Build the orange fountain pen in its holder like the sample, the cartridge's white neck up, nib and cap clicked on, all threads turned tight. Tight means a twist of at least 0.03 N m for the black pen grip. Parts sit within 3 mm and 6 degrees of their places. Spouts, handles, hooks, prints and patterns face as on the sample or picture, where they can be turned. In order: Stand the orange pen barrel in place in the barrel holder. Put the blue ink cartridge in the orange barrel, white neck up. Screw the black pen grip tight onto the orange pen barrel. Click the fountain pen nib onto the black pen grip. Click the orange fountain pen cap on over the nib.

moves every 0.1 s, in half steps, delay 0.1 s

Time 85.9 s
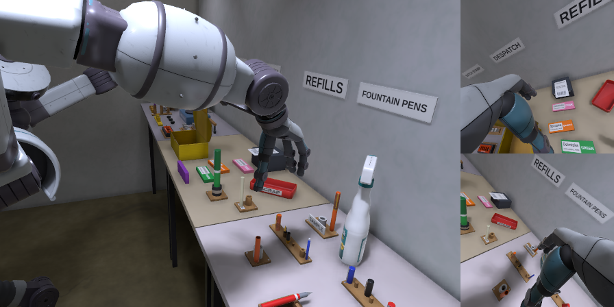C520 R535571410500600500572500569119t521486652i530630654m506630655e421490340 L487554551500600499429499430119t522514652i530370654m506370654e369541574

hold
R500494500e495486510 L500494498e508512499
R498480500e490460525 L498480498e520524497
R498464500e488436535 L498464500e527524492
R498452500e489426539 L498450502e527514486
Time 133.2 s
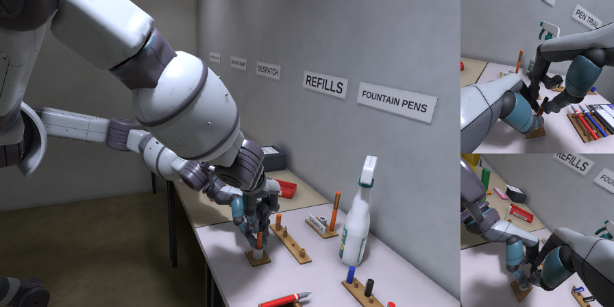C520 R526608416504600505564494576005t522539654i524575654m508554592e442477346 L526621415526564428406500466000t523456653i526428656m509444578e403586525

R472500464t500503500i499502501
R485500461t499500500
R504500474
R517502489t499499500 Lt505481494
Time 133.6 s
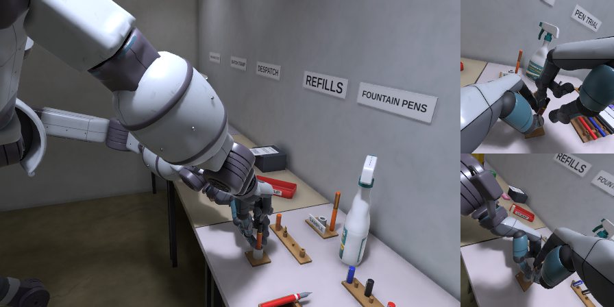C520 R523607410504600506564493576004t522541653i523577656m508554592e438477341 L526620415526564428406501466000t522455653i526428656m509444578e403586525

R520502495i500499499
R515502489
R509502481i500497499
R511502481
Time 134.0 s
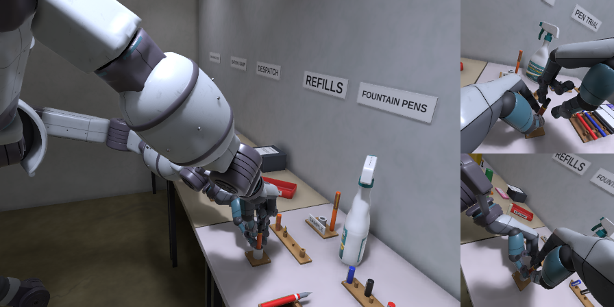C520 R526608408504600505564493577007t522540653i523582656m508554592e439478342 L526620415526564428406500466000t523456653i526429655m509444578e403586525

R519502487i501493499
R527502514i501492498
R532500536i500496499
R516500537i500501500
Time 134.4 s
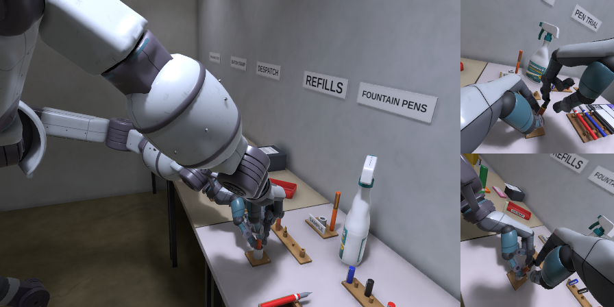C520 R531608410504600505564493577003t522540653i524574654m508554592e443478345 L526620415526564428406500466000t523456653i526429655m509444578e403586525

R496500524
R483498509
R480498505
R483500511
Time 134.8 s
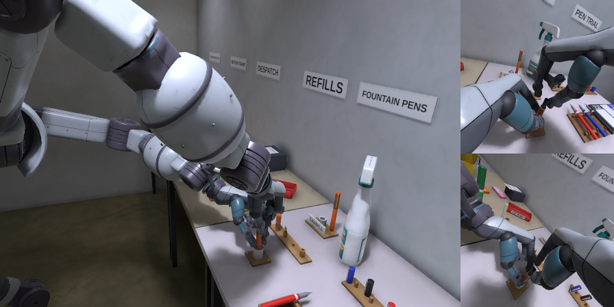C520 R529608413505600505564493576005t517539653i524575654m508554592e443478346 L526621415526564428406500466000t522456653i526429655m509444578e403586525

R489500517t505501500
R485500519t508501500
R477500516t511503500
R474500504t513505500i499502501
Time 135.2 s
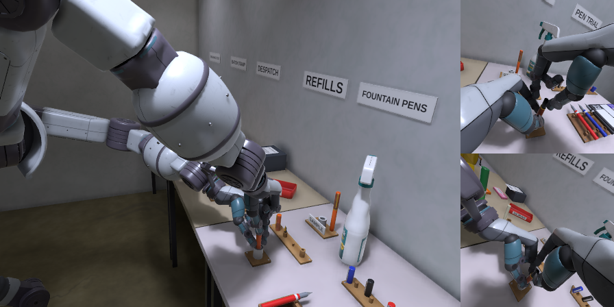C520 R527608415504600505564494577009t516535654i524575654m508554592e442477346 L526621415526564428406500466000t523456653i526429655m509444578e403586526

R481500487t511507499 Lt506480493i502521492
R502500474t500502499i500501500
R520502475t496499500
R519502485
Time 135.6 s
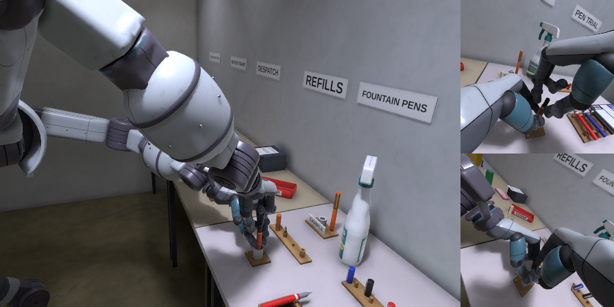C520 R526608412504600505564493576003t524541653i524576655m508554592e441477344 L526620415527564428406501466000t524456653i524429655m509444578e403586525

hold
hold
hold
hold
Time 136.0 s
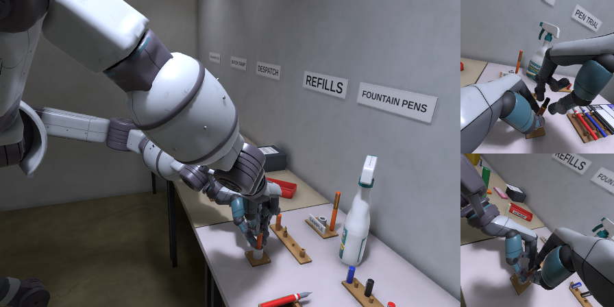C520 R527608411504600505564493576005t522540653i524576655m508554592e441477344 L526620415527564428406501466000t524456653i524429655m509444578e403586525

R500500500 Lt503479493
hold
hold
R500500498t499503500i500498500
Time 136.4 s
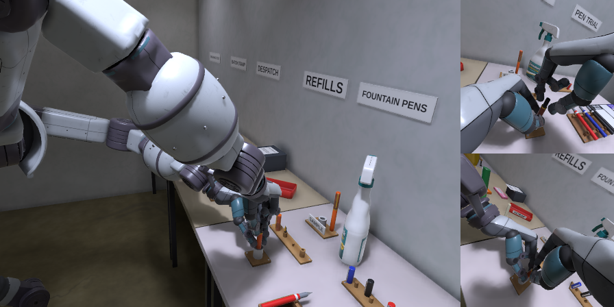C520 R527608411504600505564493576005t522540653i524576655m508554592e441477344 L526620415526564428406500466000t524456653i524429655m509444578e403586525

R502500498t499505500i500496500
R502500498
Rt500505500i500496500
Rt500505500i500496500
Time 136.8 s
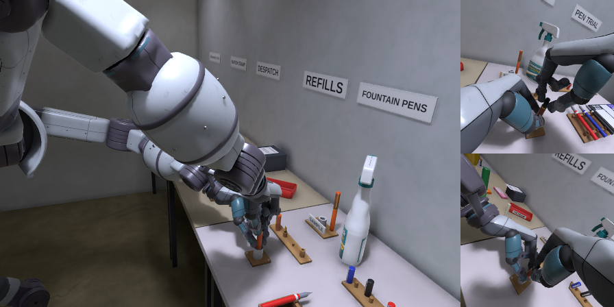C520 R527608411504600505564493576000t521544653i524573655m508554592e441477344 L526621415526564428406500466000t524456653i524429655m509444578e403586525

Rt500502499i500498499
Rt501505498i501494498m500500498
Rt502510496i502490496m501500496
Rt502511496
Rt501511497i502490497m500500496
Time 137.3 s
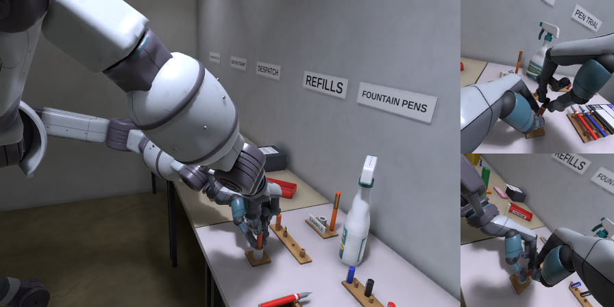C520 R527608411504600505564493576000t521546653i524571654m509554590e441477344 L526621415526564428406500466000t524456653i524429655m509444578e403586525

Rt502511497i502489497m500500501 Lt503480493
Rt500500499i500500499m500500504
Rt499495500i500505500m500501506
Rt496496500i503504500
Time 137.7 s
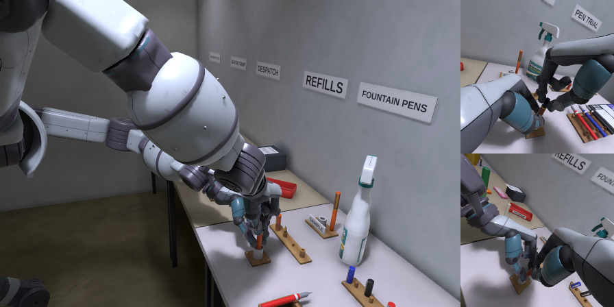C520 R527608411504600505564493576000t521545653i525572654m509554591e441477344 L526620415526564428406500466000t523456653i524429655m509444578e403586525

Rt492500500i508500500m500501503
Rt489505500i510495500m500501503
Rt491507500i509493500
Rt496507500i503493500m500500502
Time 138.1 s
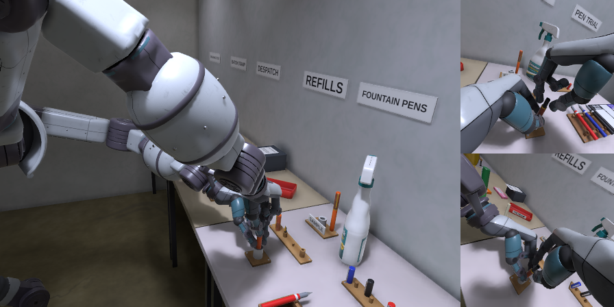C520 R527608411504600505564493576000t511545653i534572655m509556595e441477344 L526620415526564428406500466000t523456653i524429655m509444578e403586525

Rt505509499i498492498m500500502 Lt502480493
Rt510511499i494489497
Rt512506500i495493498
hold
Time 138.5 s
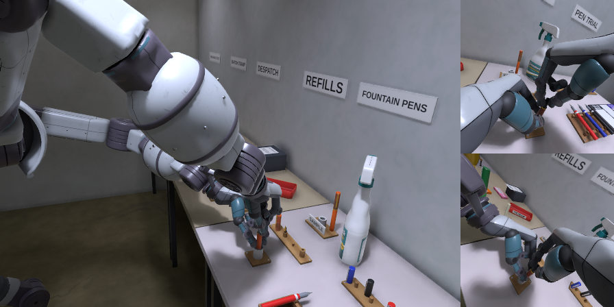C520 R527608411504600505564493576000t512552653i533566655m509556598e441477344 L526620415526564428406500466000t523456653i524429655m509444578e403586525

Rt510506498i497494497m500500501
Rt510507498
Rt511508497i497493496
Rt512508497i497492496
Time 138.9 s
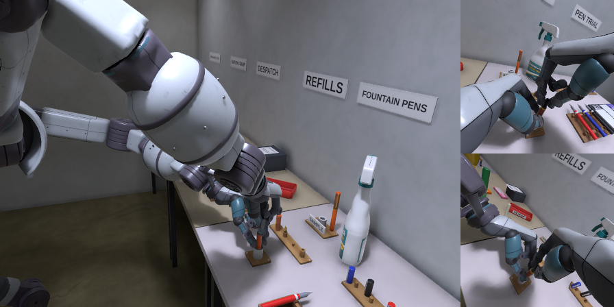C520 R527608411504600505564493576000t514550653i531567655m509556598e441477344 L526621415526564428406500466000t522456653i524429655m509444578e404586525

Rt512509496i497491496
Ri497491496
Rt512511496m500501501
Rt507498501i497503501
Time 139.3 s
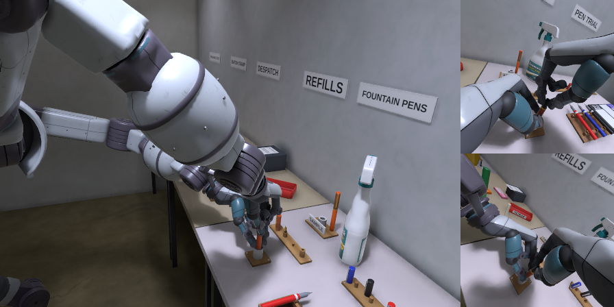C520 R527608411504600505564493577000t516548652i526568654m509556599e441478344 L526620415526564428406500466000t521456653i524429655m509444578e403586525

Rt505495501i499505501
Rt504493500i499507500
Rt500495500i501504500
Rt494498500i506501500
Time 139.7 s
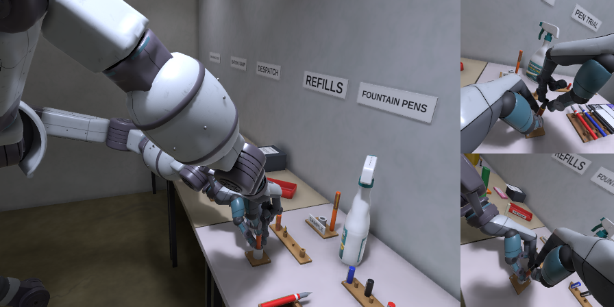C520 R527608411504600505564493576002t522543653i524574654m509557599e441477344 L526621415526564428406500466000t521456653i524429655m509444578e403586525

Rt489503500i510497500
Rt488507500i510494500
Rt493508500i506493500
Rt501509500i500492499
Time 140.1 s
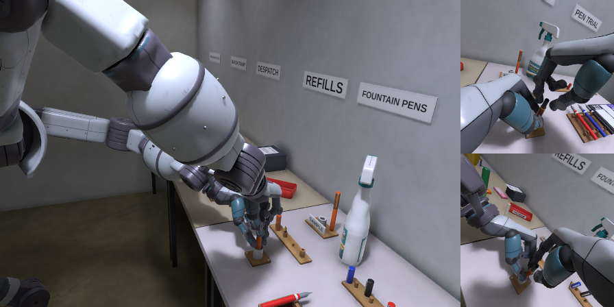C520 R527608411504600505564493576000t510546653i535571655m509557599e441477344 L526621415526564428406500466000t521456653i524429655m509444578e403586525

Rt508510499i496489497
Rt511511498i495488496
Rt510505499i496493497
Rt510504499
